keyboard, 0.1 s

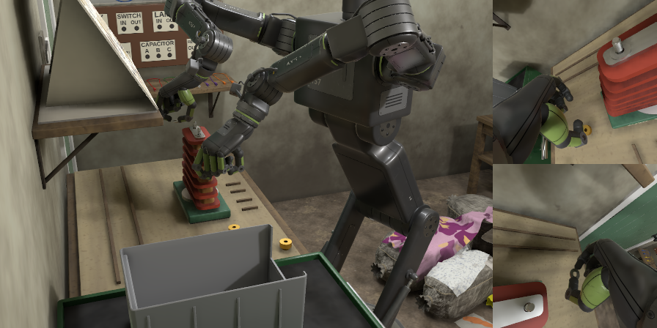R -181 441 1284, -1 100 1, -96 -1 28, 6, tips 17 32 106, 18 63 107, 6 44 65, -10 42 57, -22 41 52. L -62 499 1076, 0 100 0, 88 0 48, 23, tips 16 -21 107, 17 -73 107, 6 -43 74, -10 -40 66, -21 -39 59. Base. Camera 630, 0 40 92, 100 1 0

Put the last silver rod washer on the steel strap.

R> d11 r11 s13 q1 x6 L> d6 f13 s8 q4
